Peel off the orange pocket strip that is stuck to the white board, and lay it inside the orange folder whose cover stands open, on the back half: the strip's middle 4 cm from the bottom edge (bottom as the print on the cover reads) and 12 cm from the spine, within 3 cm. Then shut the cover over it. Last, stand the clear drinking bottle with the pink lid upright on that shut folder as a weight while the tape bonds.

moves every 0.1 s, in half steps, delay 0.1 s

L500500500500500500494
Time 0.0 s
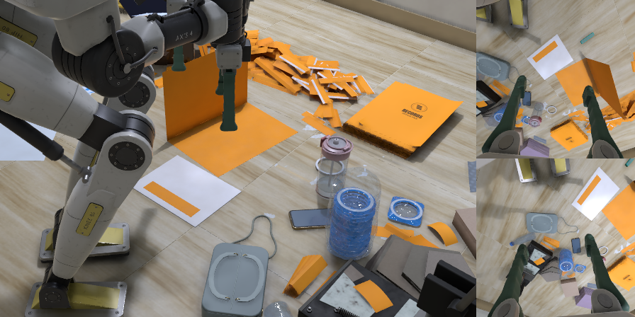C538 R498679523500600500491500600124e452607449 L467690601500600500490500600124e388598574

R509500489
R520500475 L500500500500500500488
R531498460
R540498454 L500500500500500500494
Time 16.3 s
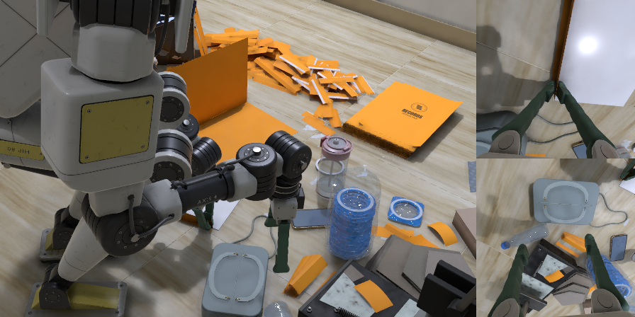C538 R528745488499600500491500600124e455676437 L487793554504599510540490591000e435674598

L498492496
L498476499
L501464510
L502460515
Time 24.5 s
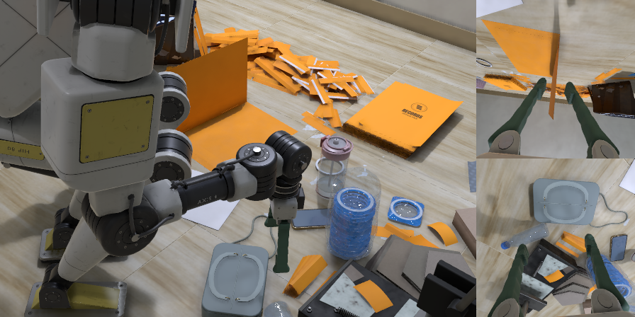C538 R528745488499600500491500600124e455676437 L450748652552570549431500573042e368632595

L559510475506510509500e523532500
L558516454508512510500e524534491
L556522445509512508503
L555530444509512508500
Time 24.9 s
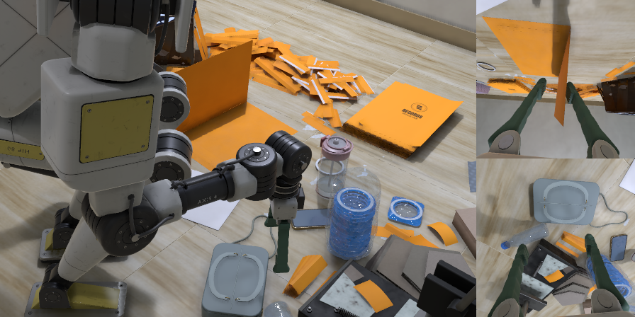C538 R528745488499600500491500600124e455676437 L462750649551571548436494577042e373639597

L552538449509512508515
L549546455511514509500
L545552460510514511533
L542560465510514511500
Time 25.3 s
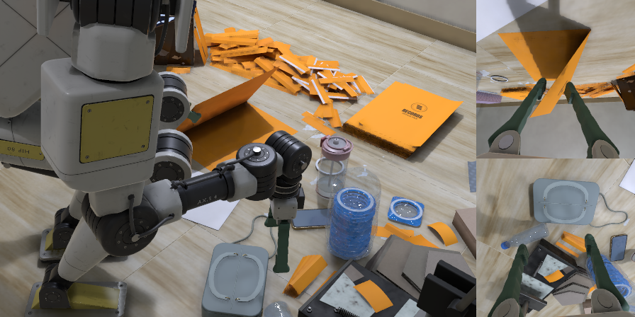C538 R528745488499600500491500600124e455676437 L474759638552570549445484582042e382649591

L538566472510514511540
L532568477510514511529
L524564475508512510516
L511542458504508505500
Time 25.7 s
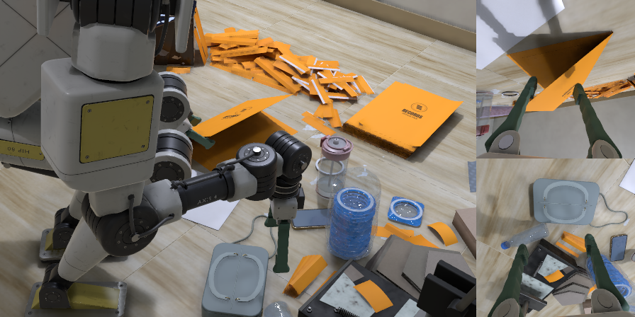C538 R528745488499600500491500600124e455676437 L483773631551571549455473585088e395660588

L506516440501504503504
L529498433497506498500
L561486438492510493505
L585480449491514492500
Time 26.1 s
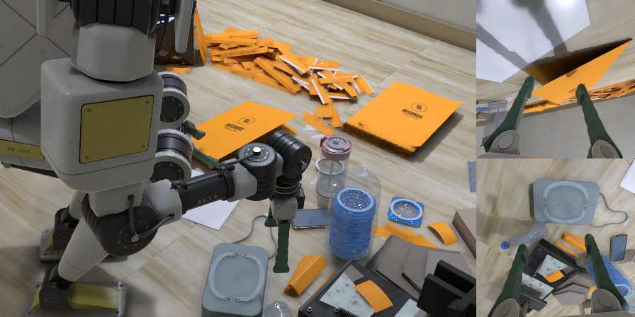C538 R528745488499600500491500600124e455676437 L487778619553571547461471587094e400663583

L597478456489516491505
L602476459487518490500
L602476459487518490505
L602476459488518488500
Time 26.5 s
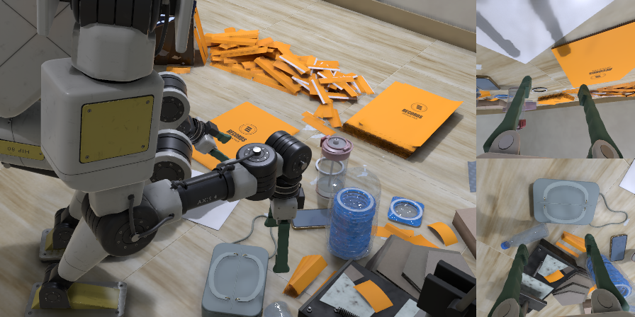C538 R528745488499600500491500600124e455676437 L507773609562570535470481593104e405666585

L602478459488518488505
L601476461488518488500e548518533
L599476460489518491504
L593478463489518491500
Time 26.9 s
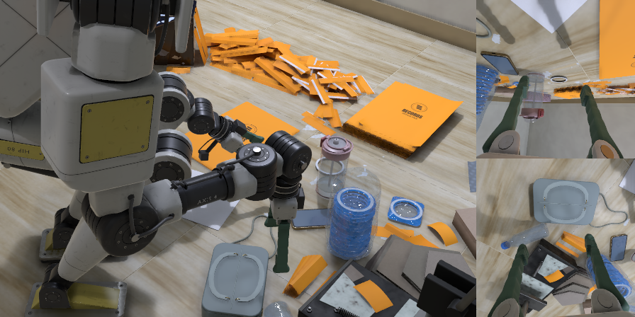C538 R528745488499600500491500600124e455676437 L530768600572566520481491598114e414670591

L585480465489516491500
L566484472492512493500
L546488481494510494500
L524494491
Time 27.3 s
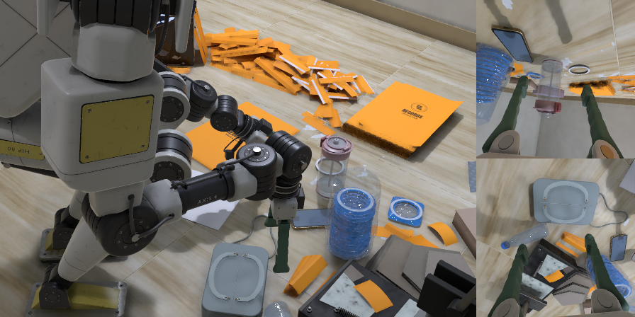C538 R528745488499600500491500600124e455676437 L549764593578563508492498600118e425673594

L507498500498502499503
hold
hold
L500500500
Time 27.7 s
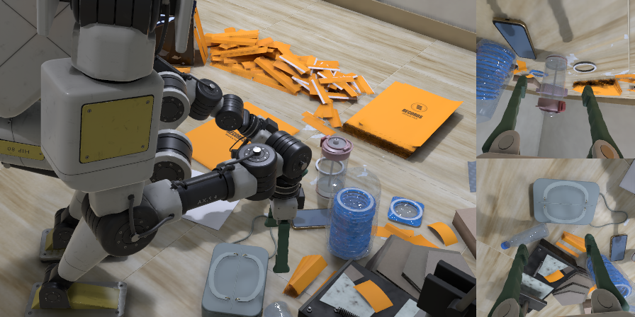C538 R528745488499600500491500600124e455676437 L552763592579562504494500600121e427673596

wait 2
L514506499
L533514499
L548520501
L559522503
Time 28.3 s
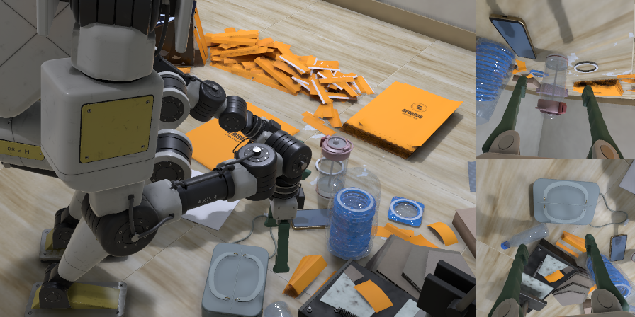C538 R528745488499600500491500600124e455676437 L555765592579561504494500600121e431674595

L560522501
L556520501
L552518503
L549518504
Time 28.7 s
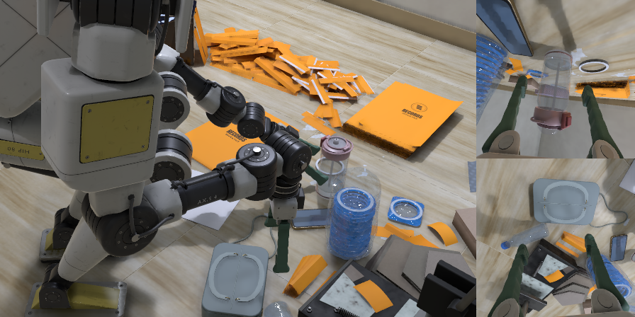C538 R528745488499600500491500600124e455676437 L568769592579561504494500600121e446676594

L541516502
L531512500
L516506500
hold
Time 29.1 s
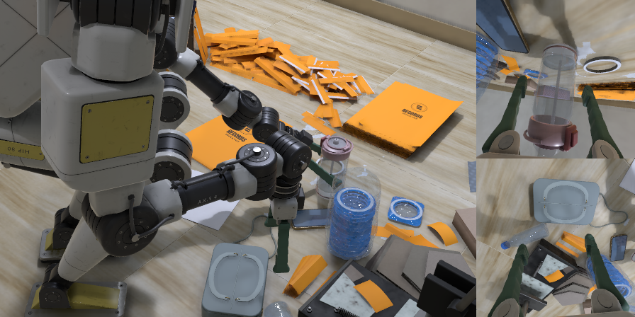C538 R528745488499600500491500600124e455676437 L577773593579561504494500600121e458675592

L499500502
L499500502502500501460
L499500502502500501460
L500500500500500500460
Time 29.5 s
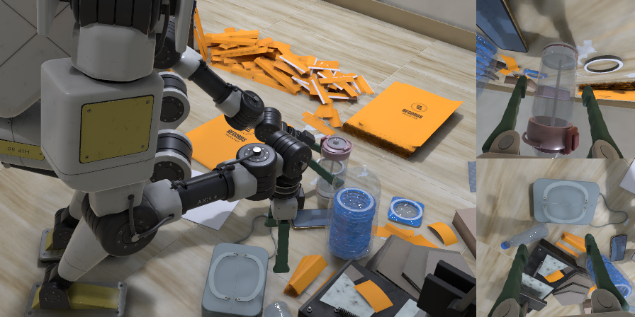C538 R528745488499600500491500600124e455676437 L578773593579562505494500600120e459675592

L500500500500500500460
L500500500500500500460
L500500500500500500460
L500500500500500500490
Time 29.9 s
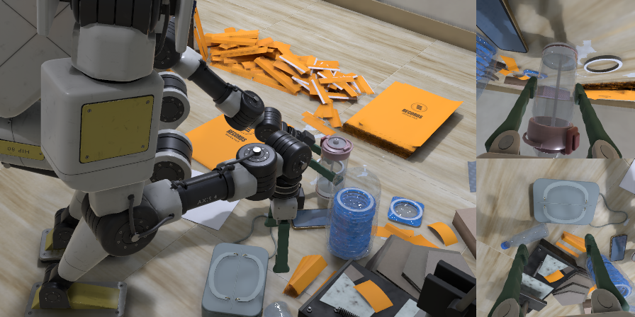C538 R528745488499600500491500600124e455676437 L578773593579562505494500600081e459675592

L500500500500500500490
L500498500498500499490
L500486500
L500472500
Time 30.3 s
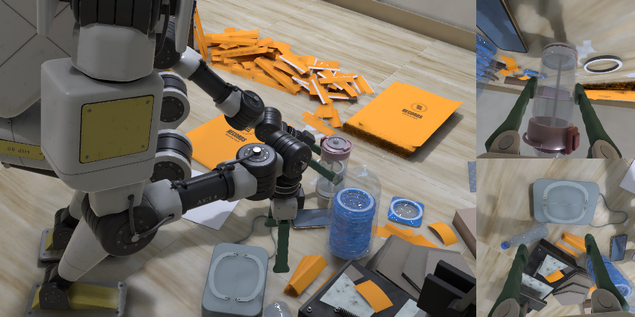C538 R528745488499600500491500600124e455676437 L578773593579562504494500600080e459675592

L496460502
L490456505
L486462508
L487470511
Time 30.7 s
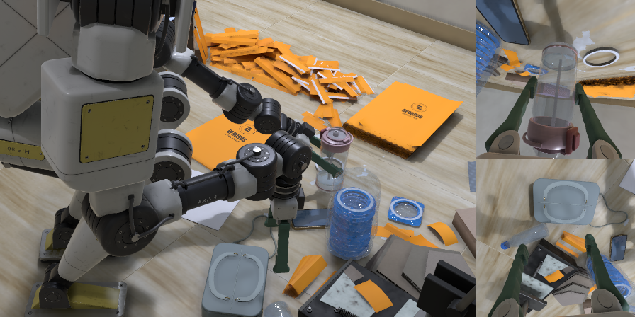C538 R528745488499600500491500600124e455676437 L577766594578562504494500600080e452676594

L491484506
hold
L501498498
hold
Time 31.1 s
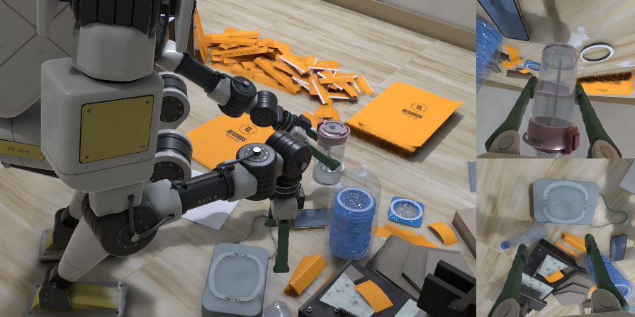C538 R528745488499600500491500600124e455676437 L574762595579562504494500600080e447675596

hold
hold
L482496510500494500500
L462494524500488500500
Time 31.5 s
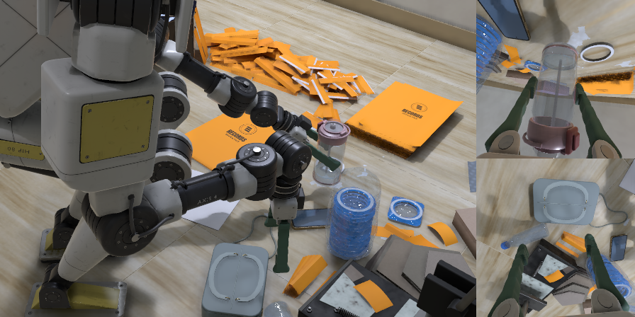C538 R528745488499600500491500600124e455676437 L575762595579562504494500600080e447675596

L442492538500482500500
L430492546500478500500
L421490550501474498500
L416490554501472498500
